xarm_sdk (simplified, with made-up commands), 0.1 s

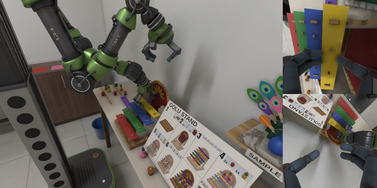R 461 -370 471, 25 23 -94, -67 74 0, 46, tips 0 -32 129, 12 31 130, -12 31 130. L 472 -221 157, 0 -1 -100, 100 0 0, 32, tips 0 24 128, 12 -25 130, -12 -25 130. Base. Camera 110 -859 666, 40 76 -51, 88 -47 -1
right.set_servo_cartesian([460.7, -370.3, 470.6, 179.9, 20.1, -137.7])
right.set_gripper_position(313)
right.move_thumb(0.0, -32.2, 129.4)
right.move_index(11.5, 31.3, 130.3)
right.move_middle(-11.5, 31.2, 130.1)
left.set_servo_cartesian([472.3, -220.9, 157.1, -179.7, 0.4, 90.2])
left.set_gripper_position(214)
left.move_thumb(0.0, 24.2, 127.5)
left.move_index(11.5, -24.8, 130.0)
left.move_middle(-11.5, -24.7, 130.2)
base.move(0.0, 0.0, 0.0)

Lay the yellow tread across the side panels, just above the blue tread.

right.set_servo_cartesian([461.5, -370.5, 470.6, 179.9, 20.1, -137.8])
right.set_gripper_position(316)
right.move_thumb(0.0, -32.2, 129.5)
right.move_index(11.5, 31.4, 130.2)
right.move_middle(-11.5, 31.5, 130.2)
left.set_servo_cartesian([472.9, -220.0, 156.9, -179.8, 0.3, 90.1])
left.set_gripper_position(114)
left.move_thumb(0.0, 17.0, 125.1)
left.move_index(11.5, -18.4, 128.3)
left.move_middle(-11.5, -18.3, 128.8)
base.move(0.1, -0.1, 0.0)
